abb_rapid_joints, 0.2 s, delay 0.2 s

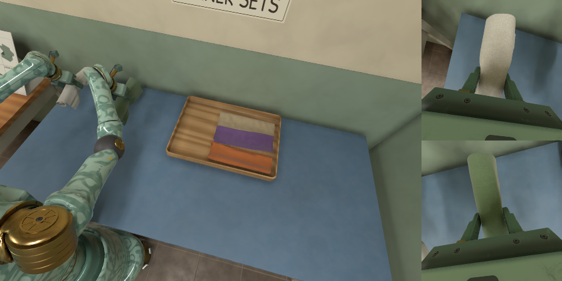R joints 70 -6 -36 54 49 -106 66, 687 -50 125, 41 -1 -91, -1 -100 1, 48. L joints 73 21 -52 66 71 -95 61, 700 200 125, 44 -1 -90, 0 -100 1, 48. Torso joints 288. Base. Camera 87 -559 874, 53 7 -85, 21 -98 5
T_ROB_R: MoveAbsJ [69.5,-5.9,-35.6,53.8,48.8,-105.9,65.6], vmax, fine, tool0;
T_ROB_R: g_MoveTo 48.2;
T_ROB_L: MoveAbsJ [72.6,21.2,-52.1,65.8,71.0,-95.4,60.9], vmax, fine, tool0;
T_ROB_L: g_MoveTo 47.6;
Set_torso [288.3];
Set_base [0.0,0.0,0.0];

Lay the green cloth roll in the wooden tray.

T_ROB_R: MoveAbsJ [69.4,-5.8,-35.5,54.2,48.9,-106.2,65.7], vmax, fine, tool0;
T_ROB_R: g_MoveTo 42.4;
T_ROB_L: MoveAbsJ [72.6,21.3,-52.1,65.9,71.0,-95.5,61.0], vmax, fine, tool0;
T_ROB_L: g_MoveTo 41.9;
Set_base [0.1,-17.3,0.0];
